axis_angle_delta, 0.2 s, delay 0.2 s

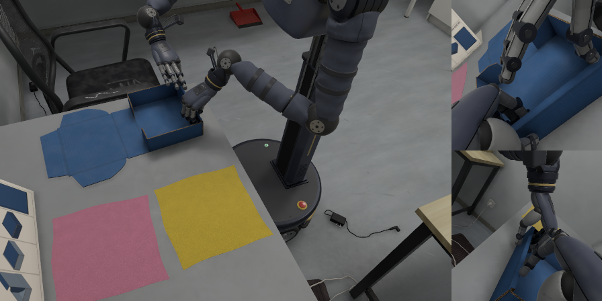R 407 -110 877, -5 28 -96, -16 94 29, 96, tips 14 -11 121, 20 63 124, 4 153 102, -18 144 98, -38 121 88. L 384 27 837, 0 0 -100, -100 -3 0, 5, tips 16 -38 123, 22 -58 125, 5 -58 123, -13 -57 121, -28 -58 109. Base. Camera 621 798 1633, -27 -58 -77, -93 36 6

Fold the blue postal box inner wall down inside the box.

right position: 0.0 -0.1 -0.3; rotation: -1.00 -0.02 0.03 0.6; thumb: 0.0 0.0 0.0; index: 0.0 0.0 0.1; middle: 0.0 0.0 0.0; ring: 0.0 0.0 0.0; little: -0.1 0.2 -0.3
left position: 0.1 0.0 0.0; gripper: 0.0; thumb: 0.0 -0.7 -0.3; index: -0.1 0.7 -0.3; middle: 0.0 0.2 -0.1; ring: 0.0 0.1 0.0; little: 0.0 -0.1 0.0
base: 0.0 0.0 0.0
